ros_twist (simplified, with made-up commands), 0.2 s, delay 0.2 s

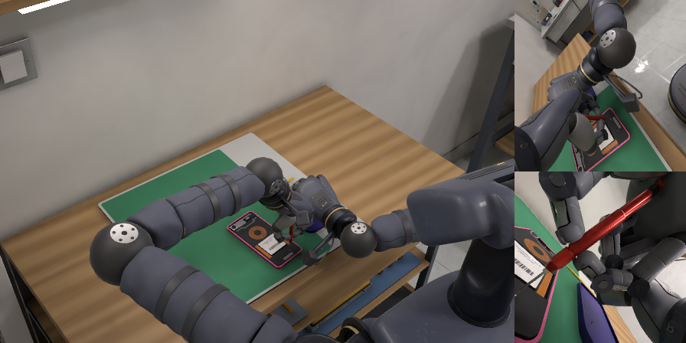R 608 -21 835, 77 -5 -64, 62 31 73, 0, tips 35 65 102, 21 42 64, 5 40 64, -10 38 59, -22 38 55. L 483 52 848, 2 16 -99, -25 96 15, 0, tips 18 -37 106, 19 -57 108, 6 -46 62, -10 -43 56, -22 -42 51. Base. Camera -283 470 1796, 69 -31 -66, -39 -92 2

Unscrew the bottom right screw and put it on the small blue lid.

right_twist: {linear: {x: 0.000, y: 0.000, z: 0.000}, angular: {x: 0.00, y: 0.00, z: 0.00}}
right_gripper: {position: 0.000}
right_thumb: {thumb_x: 0.000, thumb_y: 0.000, thumb_z: 0.000}
right_index: {index_x: 0.000, index_y: 0.000, index_z: 0.000}
right_middle: {middle_x: 0.000, middle_y: 0.000, middle_z: 0.000}
right_ring: {ring_x: 0.000, ring_y: 0.000, ring_z: 0.000}
right_little: {little_x: 0.000, little_y: 0.000, little_z: 0.000}
left_twist: {linear: {x: -0.003, y: 0.002, z: 0.000}, angular: {x: 0.03, y: 0.02, z: 0.50}}
left_gripper: {position: 0.000}
left_thumb: {thumb_x: 0.000, thumb_y: 0.000, thumb_z: 0.000}
left_index: {index_x: 0.000, index_y: 0.000, index_z: 0.000}
left_middle: {middle_x: 0.000, middle_y: 0.000, middle_z: 0.000}
left_ring: {ring_x: 0.000, ring_y: 0.000, ring_z: 0.000}
left_little: {little_x: 0.000, little_y: 0.000, little_z: 0.000}
cmd_vel: {linear: {x: 0.000, y: 0.000}, angular: {z: 0.00}}
